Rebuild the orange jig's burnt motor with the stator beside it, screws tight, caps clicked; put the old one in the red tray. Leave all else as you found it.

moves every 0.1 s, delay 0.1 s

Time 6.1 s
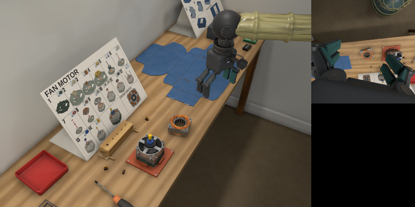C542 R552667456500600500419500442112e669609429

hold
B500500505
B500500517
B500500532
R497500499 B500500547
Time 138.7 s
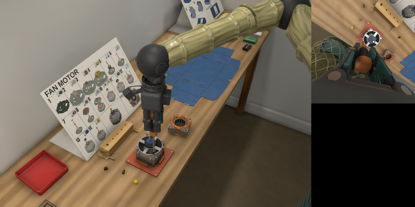C542 R499672419501600501519498598027e604607476

R499496499500535500500e499498500
R499499499500544499500e498500500
R500500500500549499500
R500500500500551500500e501499500
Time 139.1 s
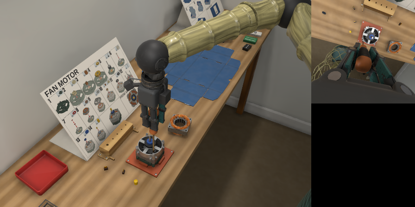C542 R499670419502600500567498574027e604606475

R500499499500552500500
R500500499500552500500e502498500
R500500499501551500500
R500499500500551500500e502500500
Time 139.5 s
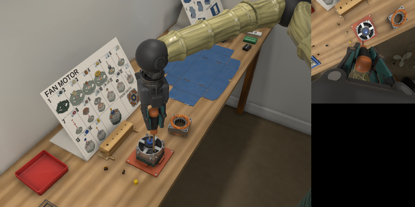C542 R499670419502600499600498505027e604605475

R500498500500551500500
R500500499500551500500e502499500
R499499499500552500500
R500500499500552500500e502499500
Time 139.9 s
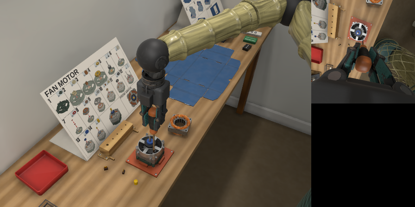C542 R499670419501600498575498434027e605604475

R500499500500551500500
R500500500500550500500e501500500
R500499499500550500500
R500500499500550500500
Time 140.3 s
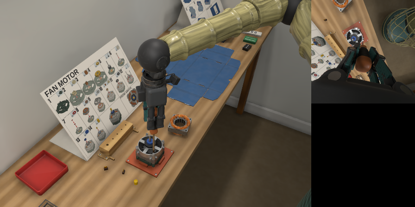C542 R499670419500600498508498400027e606604475

R500499499500549500500e501498500
R500499499500549500500
R500500500500550500500e500500500
R500500499500550500500
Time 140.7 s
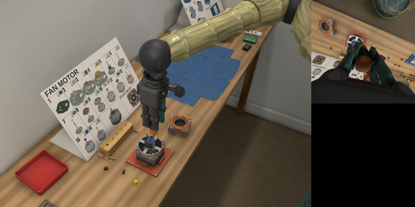C542 R499670419499600500438499421027e606602475

R501500499500549500500
R500499499500549500500e500497500
R500499499500549500500
R500500499500549500500e499498500
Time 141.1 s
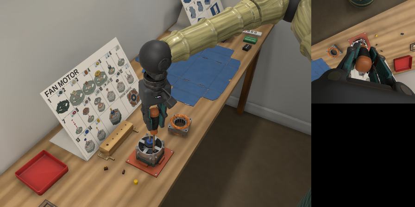C542 R499670419499600501401499485027e605601475

R500499499500537500500
R500500499500517500500
hold
hold
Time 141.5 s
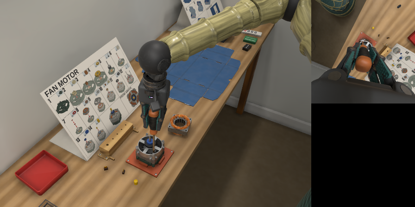C542 R499670419499600501404499527027e605600475

hold
R500502500
R500505500
R500506500
R500506499500497500500
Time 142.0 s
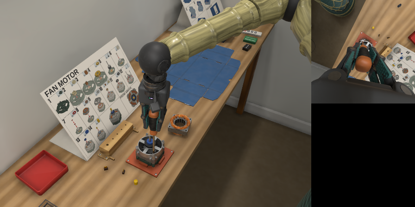C542 R499672419499600501404499527027e605601475

R500503499500479500500e501505501
R500502499500460500500
R500502500500452500500e501504500
R499502500499450500500
